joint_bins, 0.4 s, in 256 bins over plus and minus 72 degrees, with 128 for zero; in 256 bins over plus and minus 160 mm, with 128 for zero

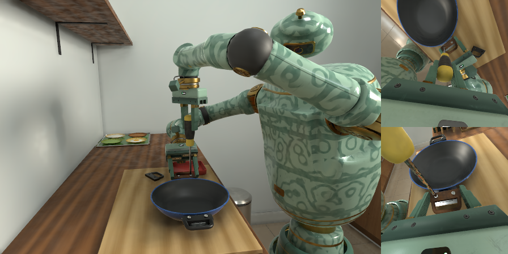R joints 74 54 -75 115 -89 49 -55, 468 -73 70, 5 82 -57, 100 -7 -1, 71. L joints 129 0 -94 84 -97 107 82, 448 -70 234, -2 -1 -100, 57 -82 0, 29. Torso joints 222. Base. Camera 621 698 384, -22 -96 -19, -97 22 -1

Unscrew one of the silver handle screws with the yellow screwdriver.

128 128 128 128 128 128 128 142 126 127 130 126 125 131 211 0 128 128 128 128
